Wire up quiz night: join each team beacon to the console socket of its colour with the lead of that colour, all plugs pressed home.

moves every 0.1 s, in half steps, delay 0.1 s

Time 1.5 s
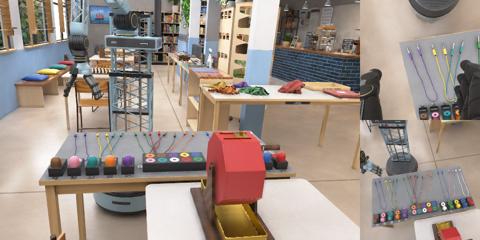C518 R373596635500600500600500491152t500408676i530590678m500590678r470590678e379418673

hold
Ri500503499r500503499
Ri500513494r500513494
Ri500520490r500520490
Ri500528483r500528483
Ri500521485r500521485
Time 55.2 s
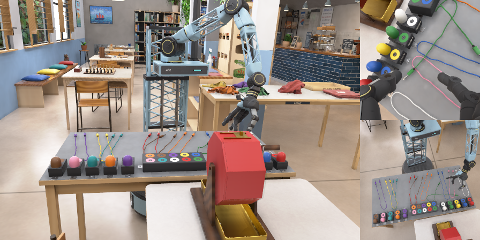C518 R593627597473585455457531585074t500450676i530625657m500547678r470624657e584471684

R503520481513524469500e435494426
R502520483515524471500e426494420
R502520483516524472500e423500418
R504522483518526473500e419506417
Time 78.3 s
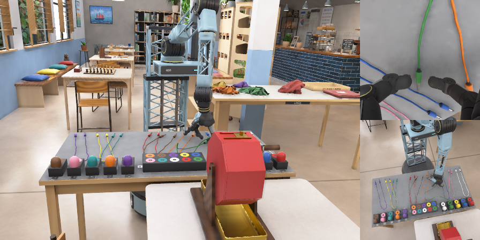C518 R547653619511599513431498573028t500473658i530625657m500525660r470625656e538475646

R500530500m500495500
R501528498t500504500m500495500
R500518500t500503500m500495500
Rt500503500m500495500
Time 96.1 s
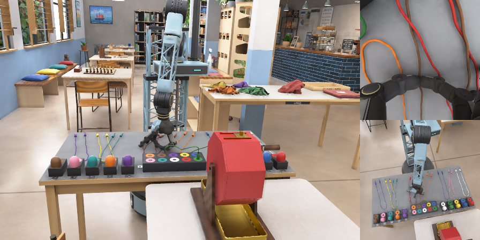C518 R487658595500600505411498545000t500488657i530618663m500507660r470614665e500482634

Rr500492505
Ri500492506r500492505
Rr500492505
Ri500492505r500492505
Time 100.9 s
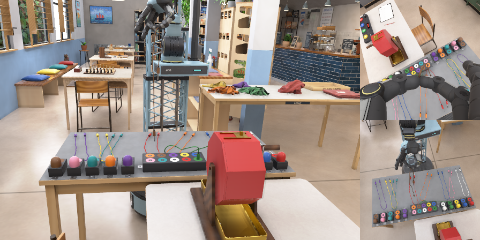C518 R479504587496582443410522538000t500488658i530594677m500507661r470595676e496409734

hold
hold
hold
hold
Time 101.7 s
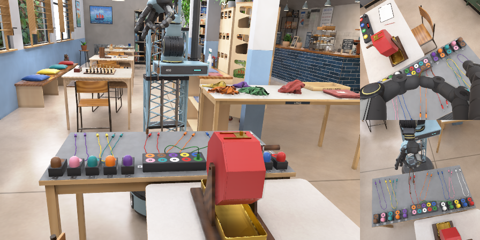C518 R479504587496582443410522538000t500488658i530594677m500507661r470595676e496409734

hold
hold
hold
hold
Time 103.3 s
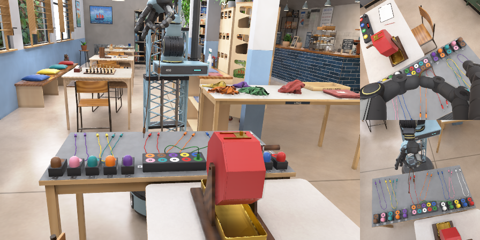C518 R479504587496582443410522538000t500488658i530594677m500507661r470595676e496409734

R504504511502492504500
R509506523503484508500
R514510536505476512500
R519512543508472515500
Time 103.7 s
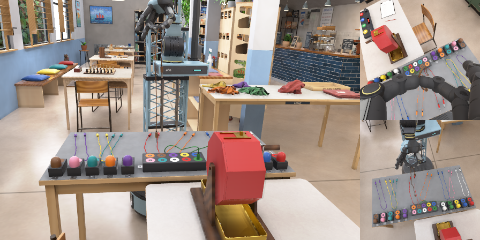C518 R481505591497583444406517529000t500488658i530594677m500507661r470595676e495409737

R522516545508468518500
R522514548508466518500
R522514551508466518500
R522514551510466519500
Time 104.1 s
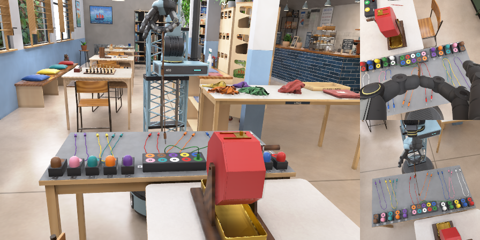C518 R485509600499586448400503507000t500488658i530594677m500507661r470595676e494408744

R524516549510464519500
R524516549511464518500
R522516551510466516500
R521516549508466518500
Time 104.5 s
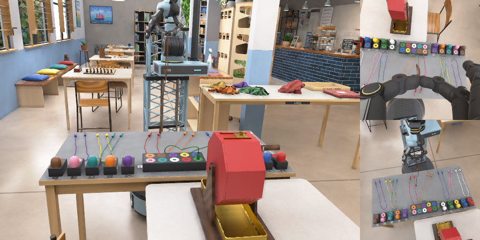C518 R490512609500589454401492485000t500488658i530594677m500507661r470595676e493408748

R521516549510466519500
R524516549510464519500
R521518547511466518500
R516524543510468516500
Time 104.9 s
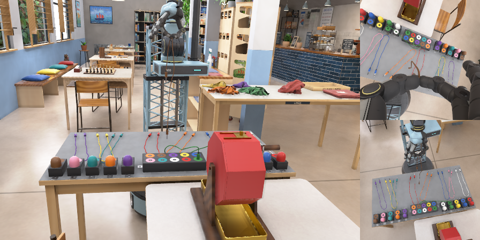C518 R494515619499591459410481461000t500488658i530594677m500507661r470595676e492409754

R503540527510476513500
R491554508509482508500
R478562489510492503500
R472564481507498501500
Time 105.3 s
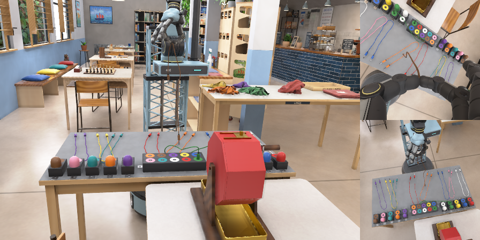C518 R494525623498594465420478445000t500488658i530594677m500507661r470595676e493408750

R470562480507500501500
R470562480
R470562477506500500500
R470562477506500500500
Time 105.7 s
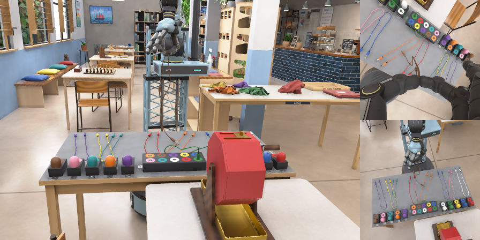C518 R488539619498595469420480444000t500488658i530594677m500507661r470595676e496409736

R470560477506500502500
R471562478504500501500
R471562478504500501500
R470562477506502500500
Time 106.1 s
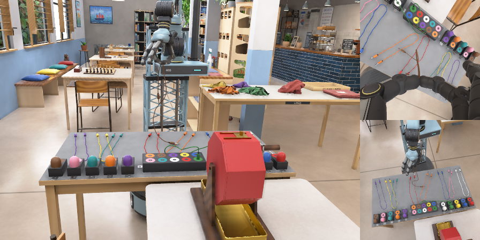C518 R481551615497596474420482443000t500488658i530594677m500507661r470595676e499411721

R470560477506500500500
R470560477504500501500
R471562478504500501500
R471562478506500502500
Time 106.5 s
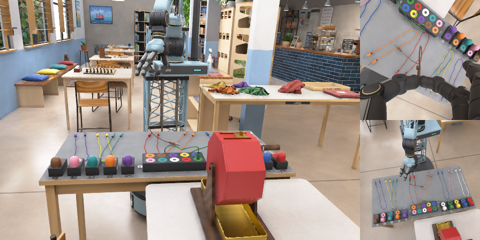C518 R475564610497597478420485442000t500488658i530594677m500507661r470595676e499416706

R470562477504500501500
R471562478504500501500
R470562480506502500500
R471560478506500500500
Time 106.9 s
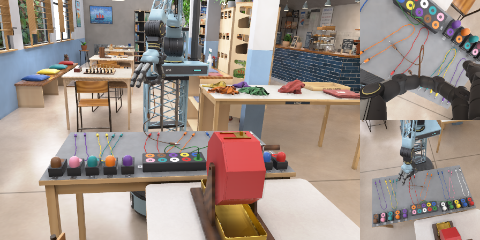C518 R469577606497598482420487442000t500488658i530594677m500507661r470595676e497422691

R471562478506500500500
R470562477504500501500
R470562480504500501500
R470562477504500501500
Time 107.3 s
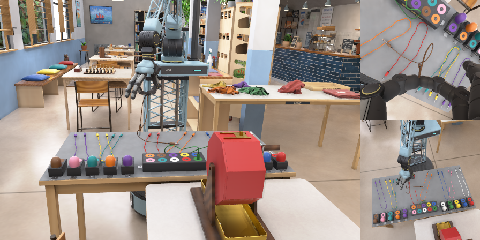C518 R464588602497599486420489442000t500488658i530594677m500507661r470595676e494428680

R471562478504500501500
R471562478504500501500
R471562478506500500500
R469560478506500500500
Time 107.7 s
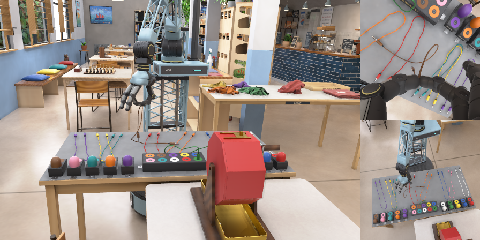C518 R458601597497599490420491441000t500488658i530594677m500507661r470595676e490438668

R468562475504500501500
R467564474506500502500
R462566470506500502500
R456564468504500501500
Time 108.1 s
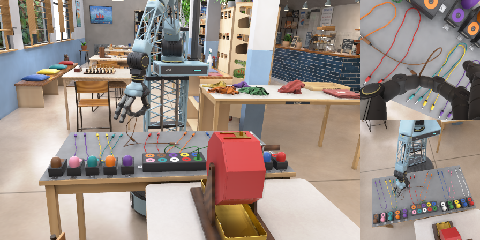C518 R451614593496600495420494441000t500488658i530594677m500507661r470595676e485449657

R469542478
R488516492500500500500
hold
hold
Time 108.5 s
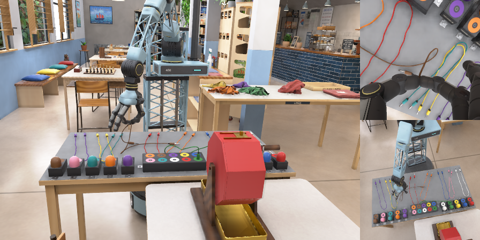C518 R446621589496600496420495441000t500488658i530594677m500507661r470595676e482458650

hold
R473526479503500500500e479532479
R446554459504500501500e461568459
R431576446507500501500
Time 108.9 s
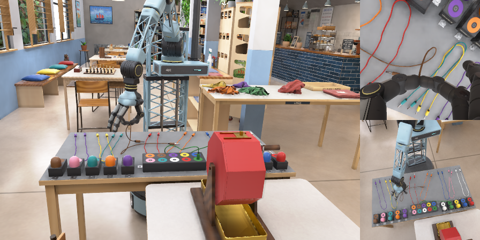C518 R441626585496600498420495440000t500488658i530594677m500507661r470595676e478464646

R434576448506500500500
R441574455503500500500
R443578459502500501500
R450582460502500501500
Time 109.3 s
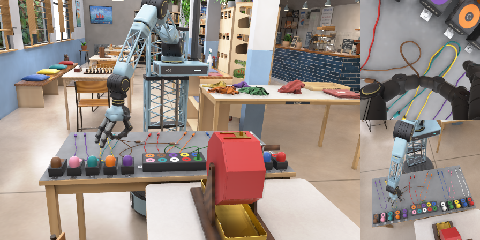C518 R428642576496600502420498440000t500488658i530594677m500507661r470595676e470483637

R456576465502500501500
R467560474
R476544482
R488522490
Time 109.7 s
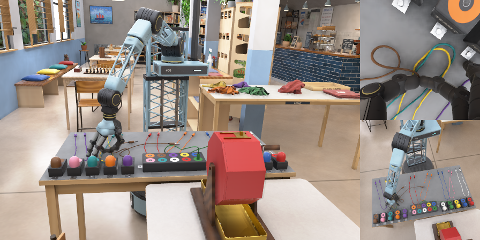C518 R421654571496600504420499440000t500488658i530595677m500507661r470594676e465496633

R497512497
hold
hold
R499508502504500495500
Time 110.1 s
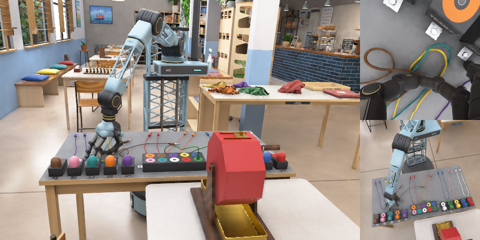C518 R420655570494600501420495441000t500488658i530595676m500507661r470594676e466498632

Rt500503497i500505497m500494494r500507497
Rt500493499i500513493m500507498r500517491
Rt500486500i500524485m500516499r500526484
Rt500485502i500515490m500518501r500521485
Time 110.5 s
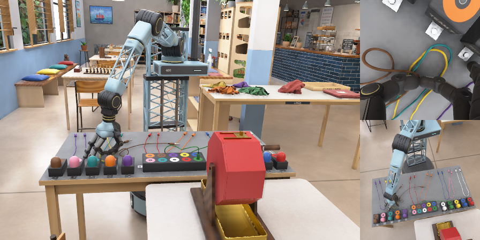C518 R420656570494600502420497441007t500483657i530609669m500513659r470610668e465499632

R502500501t500490501i500516488m500512501r500516488
Ri500510492r500508494
hold
hold
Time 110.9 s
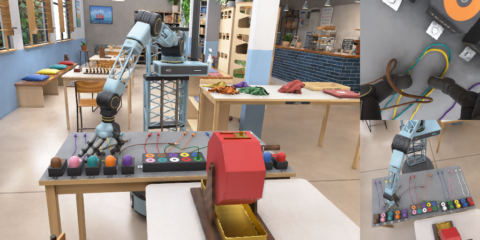C518 R420656570496600503419498441028t500474658i530623658m500524660r470626656e464500632

hold
Ri500502498
hold
Ri500503498
R500496500
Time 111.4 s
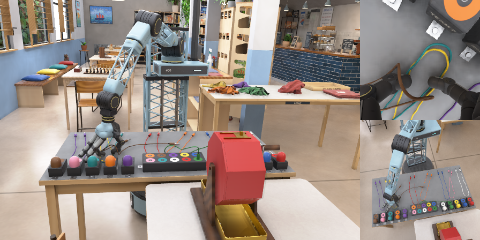C518 R420656570496600503419498441029t500473658i530623658m500525660r470623658e464500632

R501494498
R500482497i500501499
R501472498i500500499
R500452500
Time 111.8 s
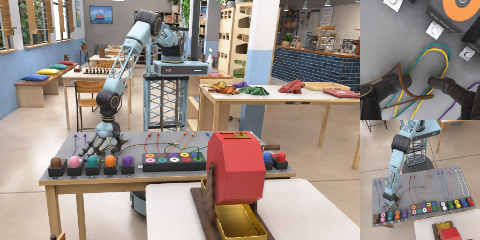C518 R420654570496600503419499441029t500473658i530623659m500525660r470623658e465497633

R500440500i500500499
R499454502i500506495
Ri500505495
hold
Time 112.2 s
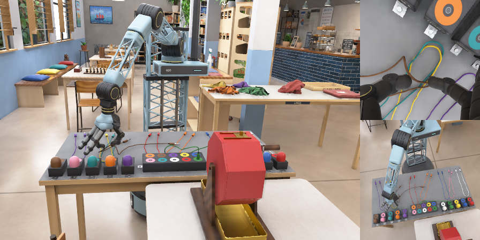C518 R420644570496600502420498441029t500473658i530620661m500525660r470623658e466491635

R500500500i500505496
Ri500503497
hold
Ri500505496
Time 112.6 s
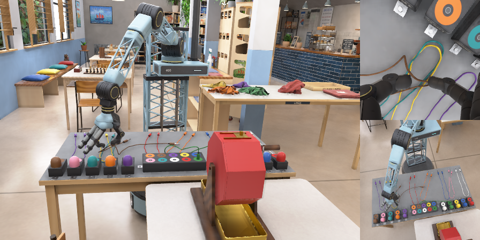C518 R420644570496600503420498441029t500473658i530621660m500525660r470623658e466491635

R509500505500508497500i500505496
R519500511498518493500
R531498516498528490500
R537498521498534487500
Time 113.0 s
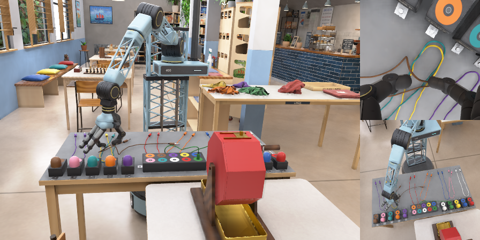C518 R423645571499600502415500447029t500473658i530624658m500525660r470623658e465489635

R543498524499536486500
R543500524499538486500
R541498522499538486500
R541498522500538484500
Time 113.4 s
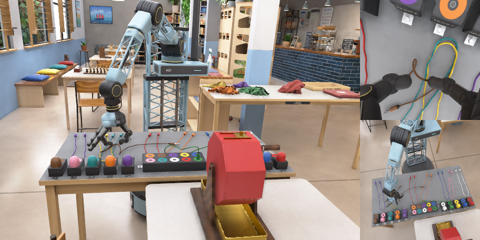C518 R432644575508600500405508471029t500473658i530624657m500525660r470623658e465485637

R537500521502534486500
R533500517502528489500
R528500513502524491500
R527498515504524493500
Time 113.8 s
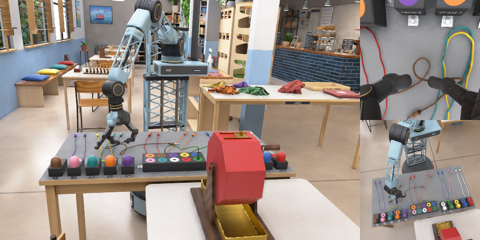C518 R439644579517599498402516493029t500473658i530624657m500525660r470623658e464482639

R531498519505528491500
R537500521506532490500
R541500522506536490500
R541500522508536491500
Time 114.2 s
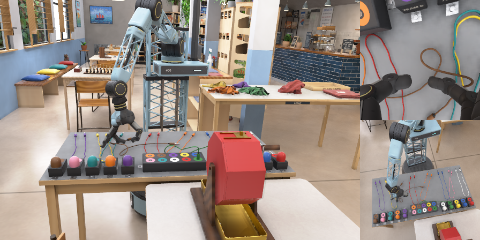C518 R445644582521598497403522511029t500473658i530624657m500525660r470623658e464481639

R537498518507530492500
R529498515505522494500
R528498513507522495500
R533500517508526494500
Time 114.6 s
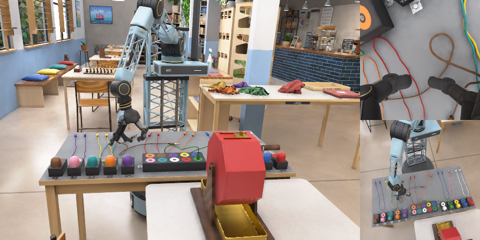C518 R453644586526597496409526533029t500473658i530624657m500525660r470623658e466478640

R540500521511532494500
R543500524512536495500
R541498520511534496500
R538498520510530498500
